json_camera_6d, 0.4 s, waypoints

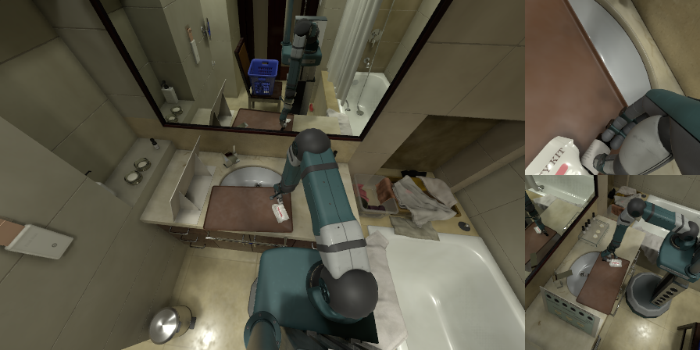R 100 137 1033, 13 75 65, -28 -60 75, 18, tips 15 31 124, 21 63 125, 4 63 125. Base. Head 8 55. Camera 1755, 0 -57 -82
{"arm": {"position": [0.100, 0.137, 1.033], "rotation": [-0.952, 0.279, -0.129, -0.278, -0.601, 0.750], "gripper": 0.018, "thumb": [0.015, 0.031, 0.124], "index": [0.021, 0.063, 0.125], "middle": [0.004, 0.063, 0.125]}, "base": [0.000, 0.000, 0.000], "head": [0.140, 0.959]}

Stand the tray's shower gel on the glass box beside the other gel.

{"arm": {"position": [0.099, 0.141, 1.039], "rotation": [-0.952, 0.279, -0.129, -0.278, -0.601, 0.749], "gripper": 0.018, "thumb": [0.015, 0.030, 0.124], "index": [0.021, 0.064, 0.125], "middle": [0.004, 0.063, 0.126]}, "base": [0.000, 0.000, 0.000], "head": [0.140, 0.957]}
